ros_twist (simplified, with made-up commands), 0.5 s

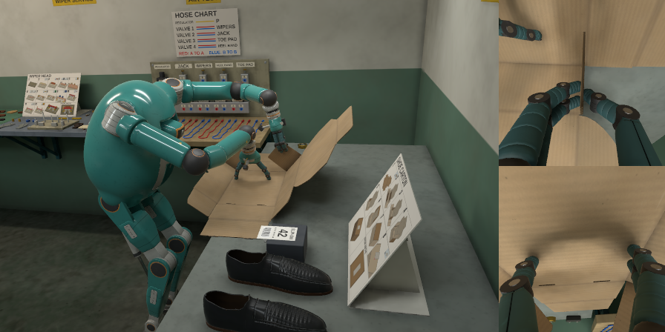R 464 76 20, -3 35 -93, -100 -1 2, 126, tips 0 -72 147, 12 71 148, -12 74 147. L 589 171 116, 26 -1 -97, 0 100 -1, 0, tips 0 8 145, 12 -6 147, -12 -6 145. Base. Camera 867 -1546 735, -23 90 -37, 97 23 -6

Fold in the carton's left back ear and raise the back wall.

right_twist: {linear: {x: 0.000, y: 0.000, z: 0.000}, angular: {x: 0.00, y: 0.00, z: 0.00}}
right_gripper: {position: 0.124}
right_thumb: {thumb_x: 0.000, thumb_y: -0.008, thumb_z: -0.005}
right_index: {index_x: 0.000, index_y: 0.007, index_z: -0.003}
right_middle: {middle_x: 0.000, middle_y: 0.000, middle_z: 0.000}
left_twist: {linear: {x: -0.094, y: 0.001, z: -0.034}, angular: {x: -0.01, y: -0.08, z: 0.01}}
left_gripper: {position: 0.000}
left_thumb: {thumb_x: 0.000, thumb_y: 0.000, thumb_z: 0.000}
left_index: {index_x: 0.000, index_y: 0.003, index_z: -0.001}
left_middle: {middle_x: 0.000, middle_y: -0.003, middle_z: 0.002}
cmd_vel: {linear: {x: 0.000, y: 0.000}, angular: {z: 0.000}}
